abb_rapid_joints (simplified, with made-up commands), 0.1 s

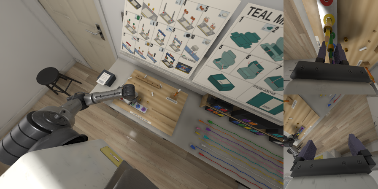R joints 114 73 -72 130 -55 115 -90, 300 -330 596, 0 0 -100, -39 -92 0, 94. L joints 7 38 -35 124 36 -104 129, 332 224 126, 0 0 -100, 99 -14 0, 25. Torso joints 550. Base. Head 37 69. Camera 205 34 813, 29 22 -93, 60 -80 0
T_ROB_R: MoveAbsJ [114.5,72.8,-71.8,130.3,-55.0,115.3,-90.2], v10, fine, tool0;
T_ROB_R: g_MoveTo 94.0;
T_ROB_L: MoveAbsJ [6.9,37.8,-34.9,124.5,35.7,-103.9,129.5], v10, fine, tool0;
T_ROB_L: g_MoveTo 25.3;
Set_torso [549.9];
Set_base [0.0,0.0,0.0];
Set_head [37.0,68.8];

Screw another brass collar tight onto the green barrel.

T_ROB_L: MoveAbsJ [2.6,32.1,-27.8,124.5,31.1,-108.1,151.7], v300, fine, tool0;
Set_base [0.0,0.1,0.0];
